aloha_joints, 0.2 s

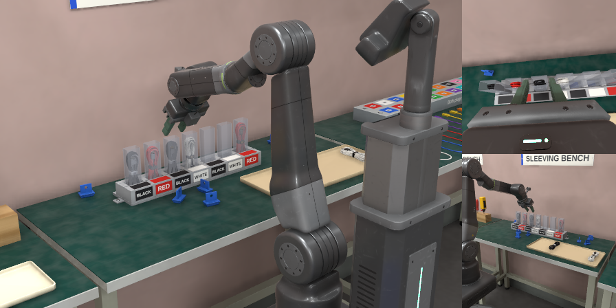R joints -2 19 85 -2 35 3, 639 -53 173, 65 0 -76, 0 -100 0, 42. Torso joints 227. Base. Camera -789 907 739, 73 -59 -35, -63 -77 -1
[-0.029, 0.336, 1.488, -0.038, 0.610, 0.054, 0.38, 0.227, 0.000, 0.000, 0.000]

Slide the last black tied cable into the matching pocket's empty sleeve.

[-0.001, 0.278, 1.525, 0.009, 0.631, 0.140, 0.43, 0.227, 0.000, 0.000, 0.000]
